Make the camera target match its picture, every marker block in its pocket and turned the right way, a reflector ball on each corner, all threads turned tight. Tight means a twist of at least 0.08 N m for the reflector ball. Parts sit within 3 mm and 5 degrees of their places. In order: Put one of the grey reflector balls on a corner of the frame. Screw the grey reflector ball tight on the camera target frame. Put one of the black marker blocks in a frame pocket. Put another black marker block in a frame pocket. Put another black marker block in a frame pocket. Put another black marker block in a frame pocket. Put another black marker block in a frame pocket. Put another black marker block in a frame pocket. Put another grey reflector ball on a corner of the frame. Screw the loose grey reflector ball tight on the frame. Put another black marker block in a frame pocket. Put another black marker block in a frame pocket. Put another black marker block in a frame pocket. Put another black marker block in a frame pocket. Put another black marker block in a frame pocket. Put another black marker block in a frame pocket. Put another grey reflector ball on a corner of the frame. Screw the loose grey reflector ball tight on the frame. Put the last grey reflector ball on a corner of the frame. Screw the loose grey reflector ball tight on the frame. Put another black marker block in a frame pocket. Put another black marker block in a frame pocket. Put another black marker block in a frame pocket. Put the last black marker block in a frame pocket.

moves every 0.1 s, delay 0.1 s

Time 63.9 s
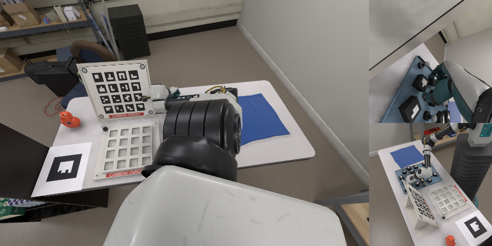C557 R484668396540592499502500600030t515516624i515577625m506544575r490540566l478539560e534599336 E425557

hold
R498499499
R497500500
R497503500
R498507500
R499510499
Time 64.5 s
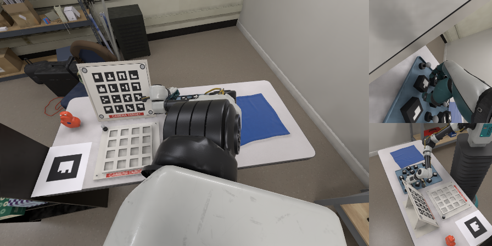C557 R483670397540592499502500600030t515516624i515577625m506544575r490540566l478539560e532602334 E425557

R499510499
R500507499
R499503499
hold
hold
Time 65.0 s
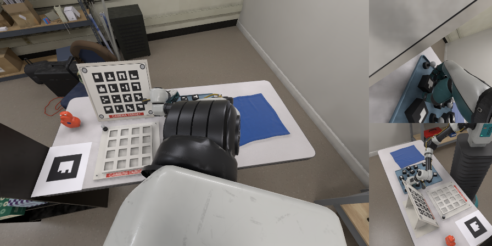C557 R483674396540592499502500600030t515516624i515577625m506544575r490540566l478539560e530605331 E425557

R500498499500500499500
hold
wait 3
R499499500
R499499501
hold
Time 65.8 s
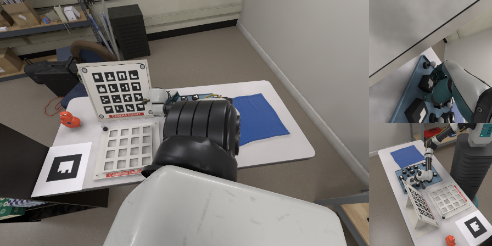C557 R483674396541591499502500600030t515516624i515577625m506544575r490540566l478539560e530605331 E425557

hold
hold
Rt500506500i500495500
hold
Rt500506500i500495500
Rt500504500i500495500
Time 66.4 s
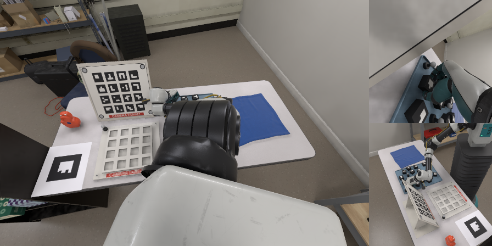C557 R483674397541591499502500600023t515521624i515574626m506544575r490540566l478539560e530606331 E425557

Ri500496499
Rt501510498i501489498m500500497r500500498l501501498
Rt501517496i502483496r500500497
R500496499t501519496i502482496m500500497l501501497
R500488499t501519495i502481495m500500497r500500497l501500497
R499478499m500500497r500500497
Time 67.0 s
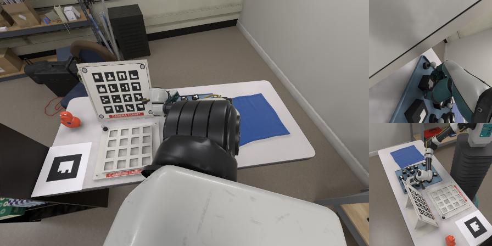C557 R483674397541591499502500600021t515522624i515572625m506544572r490540564l479540558e530605331 E425557

R499468499m500500497r500500497l500500498
R497462497499499500500m500500497r500500497l500500498
R491465489498494498500
R484471478496488496500m500500497r500501497l500501498
R475477464493479493500
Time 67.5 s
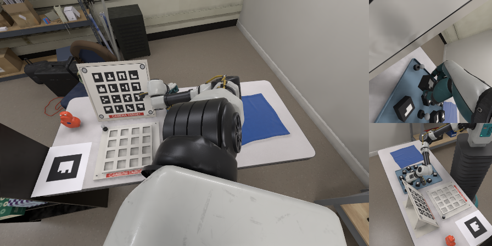C557 R482660395541591500498501600021t515522624i515572625m506544567r490540560l479540554e535589342 E425557

R468478454490472492500m500500497l500501498
R464478447488466492500
R463476446488462492500m500501498r499501499l500501498
R462477448488460493500
R461479452488458494500
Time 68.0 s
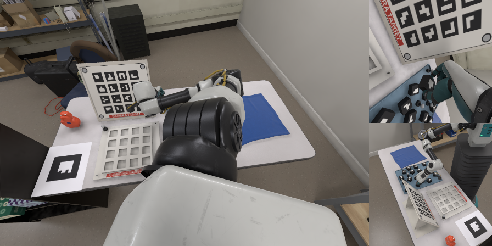C557 R468648374550586509452519586021t515522624i515572625m506544564r490541557l478541552e535588343 E425557

R460482457488457496500r500501499
R458484461489456498500
R456487467491456500500
R453490471492455502500
R451494476493456504500
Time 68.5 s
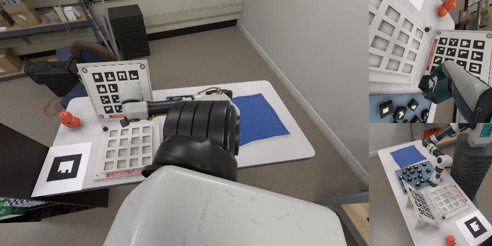C557 R445639353539587531408534519021t515522624i515572625m506545563r490542556l478542551e525605333 E425557

R450497479494456505500
R449501482495457507500
R448503483496457508500
R450506485496459509500
R453510485496459509500
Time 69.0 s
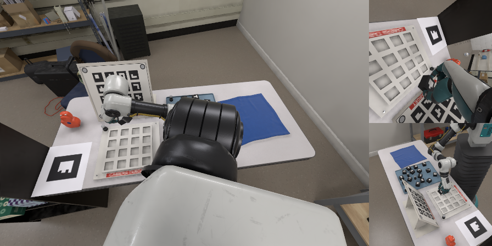C557 R422639345506592540415525454021t515522624i515572625m506545563r490542556l478542551e512614328 E425557

R458515486496458509500
R465519485496457509500
R476523484494457508500
R487527484493458506500
R499529486493462504500
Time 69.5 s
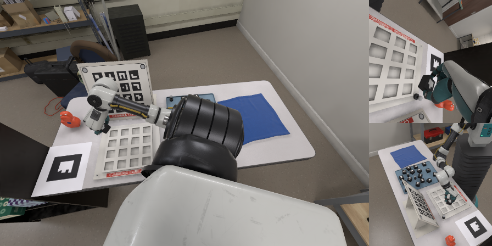C557 R402648337469592523465511407021t515522624i515572625m506545563r490542556l478542551e495617323 E425557

R507529488493468503500
R510529491495478502500
R508529494496487501500
R504525497
R502518499
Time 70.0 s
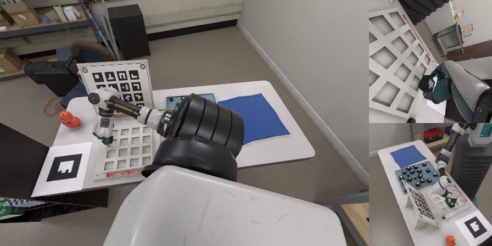C557 R403664331459591494512500401021t515522624i515572625m506545563r490542556l478542551e485617320 E425557

R501509499
hold
hold
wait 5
R501499499
R501501499
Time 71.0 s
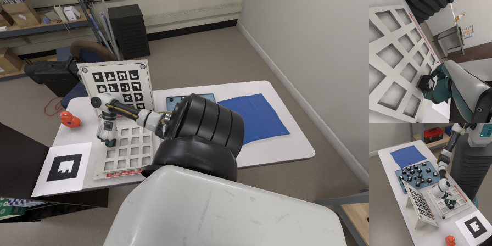C557 R404668331460591495512500401021t515522624i515572625m506545563r490542556l478542551e485617319 E425557

R502503499500499500500
R501504499
R500504499
R500504499
R501504499
